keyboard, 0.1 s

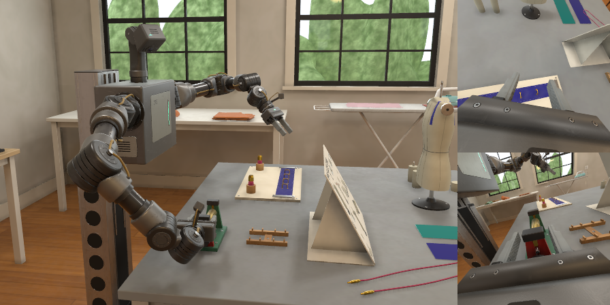R -81 504 1318, 16 3 99, 99 0 -16, 58. L 249 349 1967, 61 71 -36, -51 0 -86, 58. Camera 1326, 0 22 98, 100 1 0

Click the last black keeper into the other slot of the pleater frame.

R> a1 r9 s7
